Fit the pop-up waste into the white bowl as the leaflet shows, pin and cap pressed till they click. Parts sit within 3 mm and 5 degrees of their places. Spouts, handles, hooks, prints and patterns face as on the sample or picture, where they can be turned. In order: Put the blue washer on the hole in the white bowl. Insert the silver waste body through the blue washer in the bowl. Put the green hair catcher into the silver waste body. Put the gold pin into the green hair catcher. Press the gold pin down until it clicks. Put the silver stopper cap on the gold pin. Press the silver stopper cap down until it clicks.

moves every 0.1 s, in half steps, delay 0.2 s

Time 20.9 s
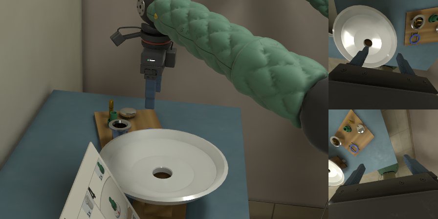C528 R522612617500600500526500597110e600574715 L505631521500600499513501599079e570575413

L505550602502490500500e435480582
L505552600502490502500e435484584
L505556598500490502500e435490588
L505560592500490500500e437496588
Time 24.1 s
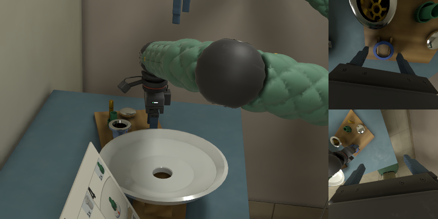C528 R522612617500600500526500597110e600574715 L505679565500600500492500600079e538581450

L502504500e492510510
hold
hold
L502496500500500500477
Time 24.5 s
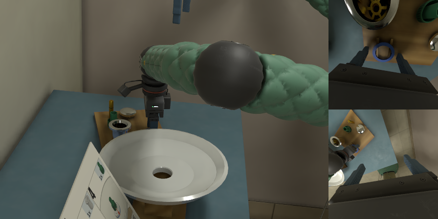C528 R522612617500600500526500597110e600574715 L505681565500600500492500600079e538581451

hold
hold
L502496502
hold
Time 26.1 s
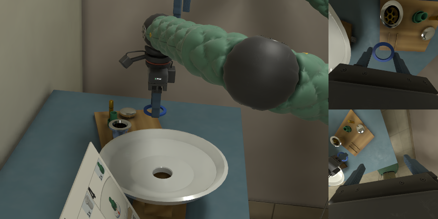C528 R523611617500600500526500597110e600574715 L507653550500600501499499600060e551575433

L514470394498516500500e553534420
L514478392498516500500e555540422
L514488392498516500500e557548422
L514498390498516500500e558554426
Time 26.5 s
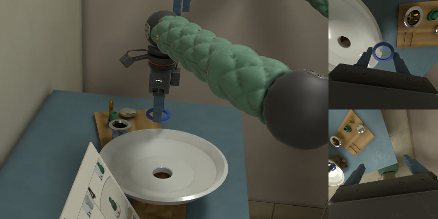C528 R523611617500600500526500597110e600574715 L509647527500600500511500599060e565581414

L512510390498514498500e558562428
L511522398500514500500e554564440
L511536420500512500500e542556455
L508542442498510500500e527554467
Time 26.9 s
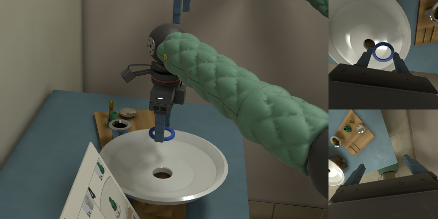C528 R523611616500600500526500597110e600574715 L511649505500600501522499598060e579595397

L505538468498506500500e506542486
L502530486e498530494
L502514498
hold
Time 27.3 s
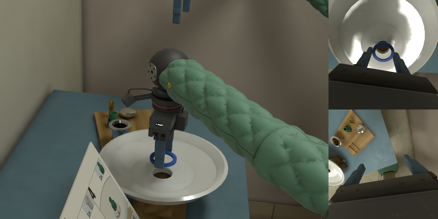C528 R522612617500600500526500597110e600574715 L512657496500600500527500596060e584604392

hold
hold
hold
hold
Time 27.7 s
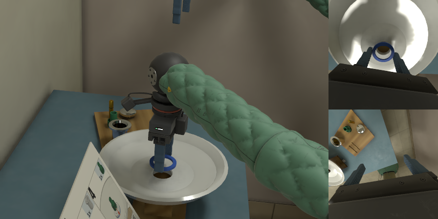C528 R523611617500600500526500597110e600574715 L512658496500600500527500596060e584605392

L504496504
hold
hold
L502496500
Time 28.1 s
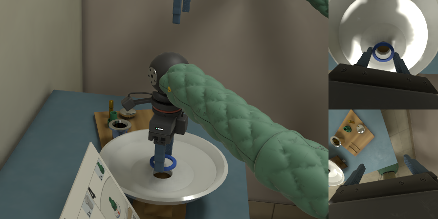C528 R522612617500600500526500597110e600574715 L512658496500600500527500596060e584604392

hold
L502502500
L502512500
L502520500
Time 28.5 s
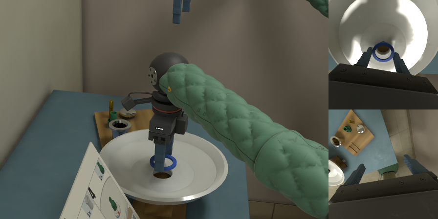C528 R523611617500600500526500597110e600574715 L512658496500600500527500596060e584605392

L502522500
L502520502
L502514502
L502506502
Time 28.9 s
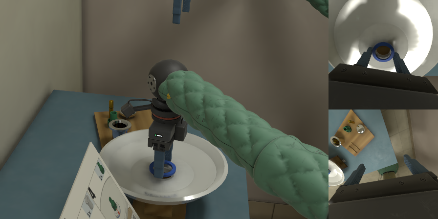C528 R522612617500600500526500597110e600574715 L512663496500600500527500596060e583606392

hold
hold
L502498500500500500511
hold
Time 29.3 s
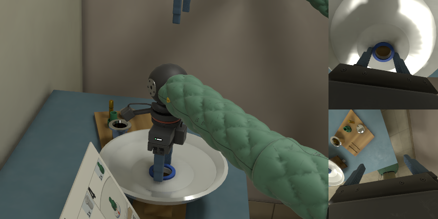C528 R523611617500600500526500597110e600574715 L512664496500600500527500596060e583606392

hold
hold
hold
hold
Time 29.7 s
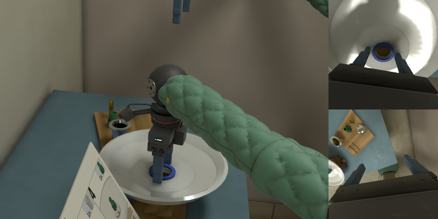C528 R522612617500600500526500597110e600574715 L512665496500600500527500596071e583607392

L502482502
L502466506
L493450522
L485442540500500500508e459452539
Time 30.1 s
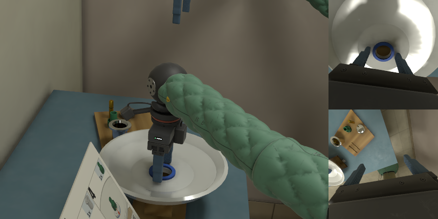C528 R522612617500600500526500597110e600574715 L512662496500600500527500596071e583606392

L472446565
L461456585
L457470597
L457478597e421446585
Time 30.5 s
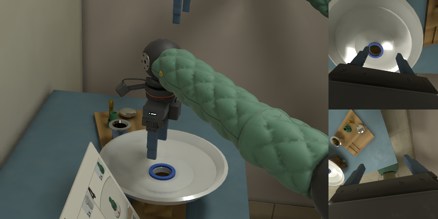C528 R523611617500600500526500596110e600574715 L506652508500600500527500596079e573595401

L457486597e423452591
L457492599e423460595
L457502599e425472596
L457508599e427480598
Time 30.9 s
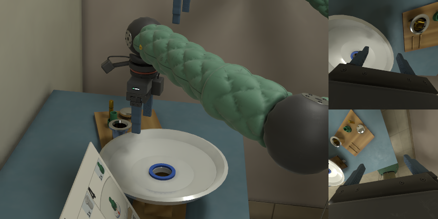C528 R522612617500600500526500597110e600574715 L496649528500600500526500596079e559585418

L459520593e433492594
L461530589e437500592
L472540567e447510574
L480544547e460516555
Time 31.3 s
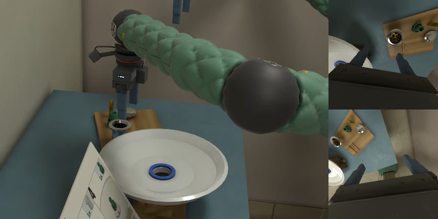C528 R522612617500600500526500597110e600574715 L487654548501600500527500596079e546581437

L491540526
L498528510
L502512502
hold
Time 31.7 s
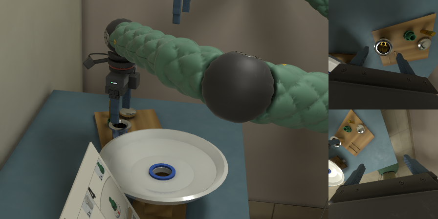C528 R522612617500600500526500597110e600574715 L484662554500600500526500596079e541584443

hold
L502496502
L502498502
L502506502
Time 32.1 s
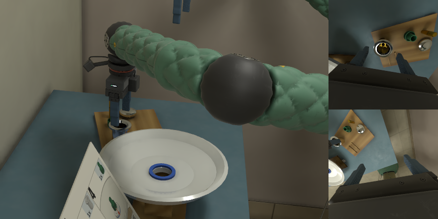C528 R523611617500600500526500597110e600574715 L484663555500600500527500596079e541584443

L502514502
L502520502
L502522502
L504518500
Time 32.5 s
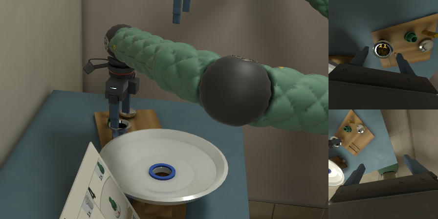C528 R522612617500600500526500597110e600574715 L484666555500600500527500596079e540585443

L502510500
hold
hold
L504496502500500500476
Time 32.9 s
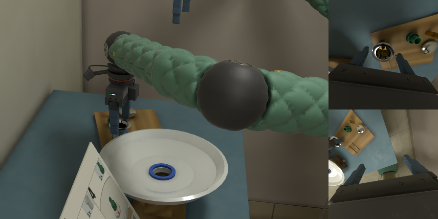C528 R522612617500600500526500597110e600574715 L484669555500600500527500596079e539587443

hold
hold
hold
hold
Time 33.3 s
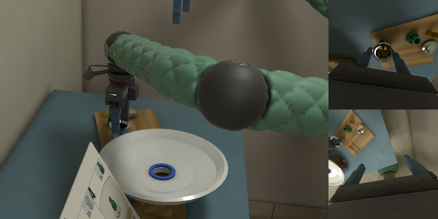C528 R522612617500600500526500597110e600574715 L484669555500600500527500596060e539587443

L502496500500500500493
L502496500500500500504
hold
hold
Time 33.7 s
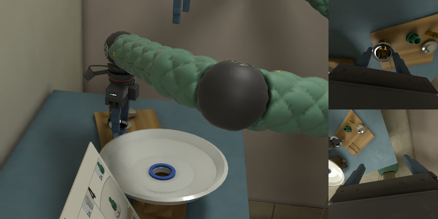C528 R522612617500600500526500597110e600574715 L484669555500600501527499596060e539587443

hold
hold
L502482502
L502466502e498486512
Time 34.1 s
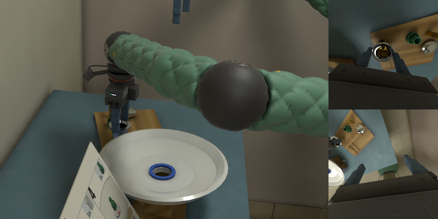C528 R522612617500600500526500597110e600574715 L484669555500600501527499596060e539587443

L504438500
L506416496
L511402484e516472493
L517400469e525470481
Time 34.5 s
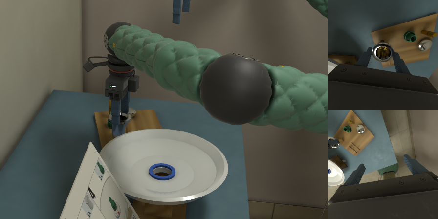C528 R522612617500600500526500597110e600573715 L484658554500600500527499596060e542583442

L528404449
L536422431
L541440419
L545456411498500500500e548510432
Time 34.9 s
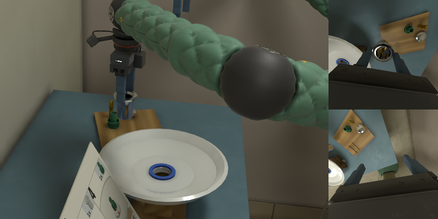C528 R523611617500600500526500597110e600573715 L489640544500600501527499596060e550578433

L547472406e555518426
L549484402e557530424
L549496402e557542424
L549506404e557550426
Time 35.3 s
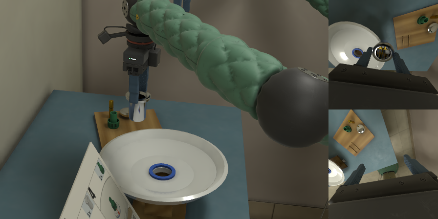C528 R523612617500600500526500597110e600574715 L498634525500600500527500596060e563582415

L549518406e558556428
L545526411e556558436
L539532425e548556448
L530536445e535544463
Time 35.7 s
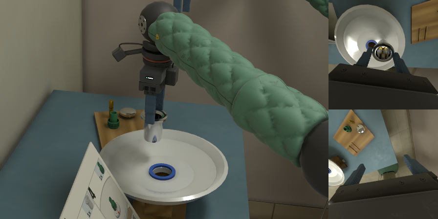C528 R523611617500600500526500597110e600574715 L508638505500600500527500596060e577593399

L519534465
L511524484
L506512496
hold
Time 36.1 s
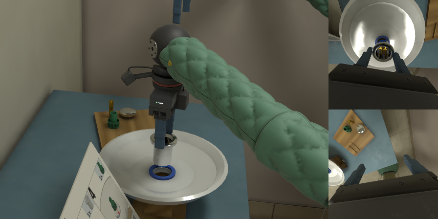C528 R523611617500600500526500597110e600574715 L512645496500600500527500596060e583601393

hold
hold
L502500500
L502508500
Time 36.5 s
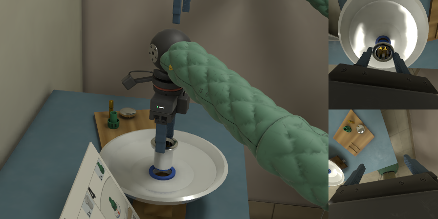C528 R522612617500600500526500597110e600574715 L512646496500600500527500596060e584601393

L502516500
L502520502
L502526502
L504530502
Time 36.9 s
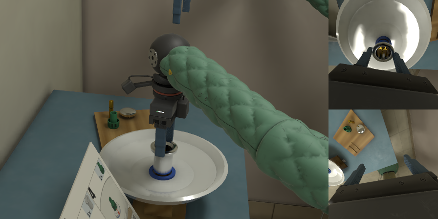C528 R522612617500600500526500597110e600574715 L512649496500600500527500596060e584602392

L504536500
L502538500e494504502
L502534502
L502526502
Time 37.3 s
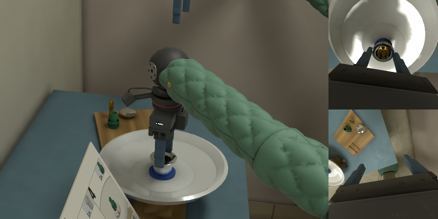C528 R522612617500600500526500597110e600574715 L512658496500600500527500596060e583605392

L504518502
L504512500
L502502500
hold
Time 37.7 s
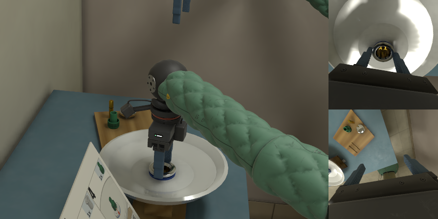C528 R522612617500600500526500597110e600574715 L512663496500600500527500596060e583606392

hold
hold
L502498502500500500511
hold
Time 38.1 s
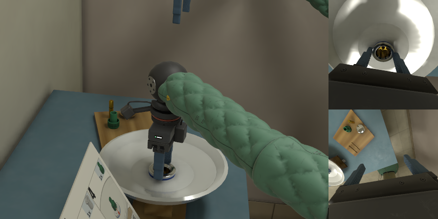C528 R522612617500600500526500597110e600574715 L512663496500600500527500596060e583606392

hold
hold
hold
hold
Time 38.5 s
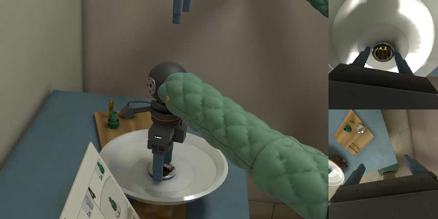C528 R522612617500600500526500597110e600574715 L512663496500600500527500596071e583606392

L504482502
L502466504
L493454524
L482450547500500500467e455450541
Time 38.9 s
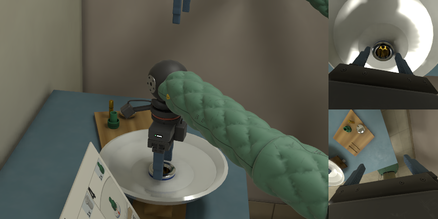C528 R522612617500600500526500597110e600574715 L512660496500600500527500596071e583605392

L474456573
L465464591
L463476601
L461484599e421450585
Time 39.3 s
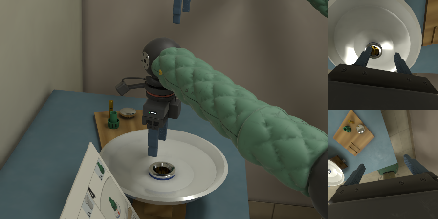C528 R523612617500600500526500597110e600574715 L506652510500600500527500596043e572594402

L461488601e423452591
L463492601e427460594
L463496599e429470596
L463500599e431478598
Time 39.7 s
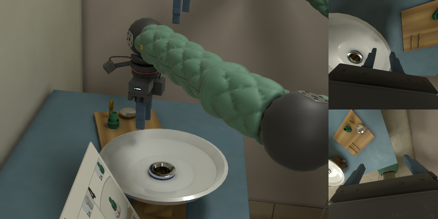C528 R522612617500600500526500597110e600574715 L498650531501600500526500596038e557584420

L461504603e431484602
L461508603e435490602
L461512599e439496604
L463518597e442502604
